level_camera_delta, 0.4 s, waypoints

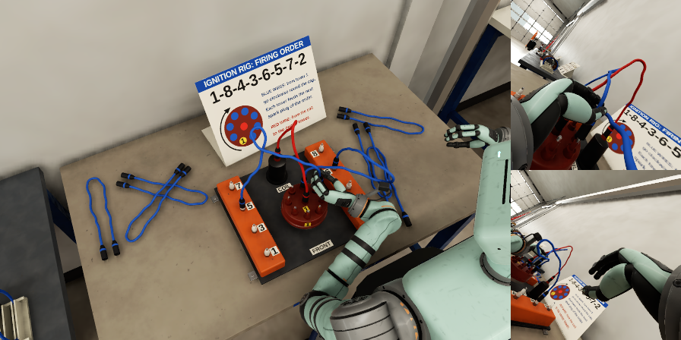R 504 816 642, -86 48 15, -48 -87 3, 22, tips 12 22 104, 20 57 105, 5 57 105. L 149 854 567, -43 -4 90, 88 22 43, 0, tips 18 -37 103, 19 -50 105, 5 -46 104. Base. Camera 1052, -2 83 56, 100 3 0

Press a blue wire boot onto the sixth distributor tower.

R500500500500500500501t500500500i500500500m500501500 L495502502500500500501t496498499i500504499m500501499
